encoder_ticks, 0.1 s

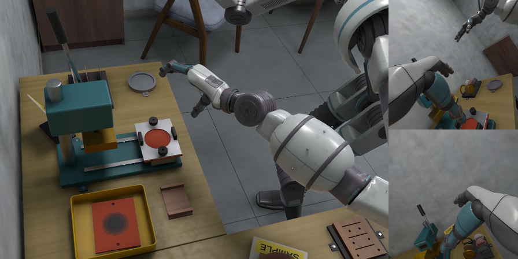R joints 59 29 -9 124 55 -64 63, 717 -92 430, 22 89 -41, 96 -12 25, 119, tips 21 -14 152, 30 130 154, 6 130 155. L joints 12 72 3 139 -136 21 -156, 576 227 239, 52 -36 -77, -61 48 -63, 119, tips 21 14 152, 34 -130 154, 9 -130 154. Torso joints 455. Camera 621 1085 1017, -7 -68 -73, -100 1 9
2725,2376,1951,3456,2676,1316,2769,119,21,-14,152,30,130,154,6,130,155,2181,2869,2081,3628,505,2289,277,119,21,14,152,34,-130,154,9,-130,154,455

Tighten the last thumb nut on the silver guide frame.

2724,2376,1951,3456,2675,1316,2768,119,21,-14,152,30,130,154,6,130,155,2072,2786,2178,3648,457,2233,264,119,21,14,152,34,-130,153,9,-130,154,456
